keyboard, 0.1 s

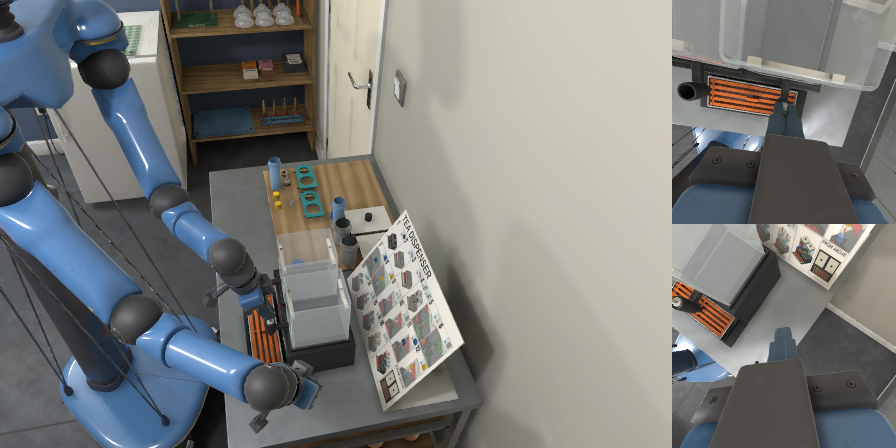R -26 994 537, 31 82 48, 84 0 -54, 0. L -133 1004 724, 31 95 6, 22 -1 -98, 5. Base. Camera 1194, 2 70 72, 100 -3 0

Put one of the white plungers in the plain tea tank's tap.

L> f4
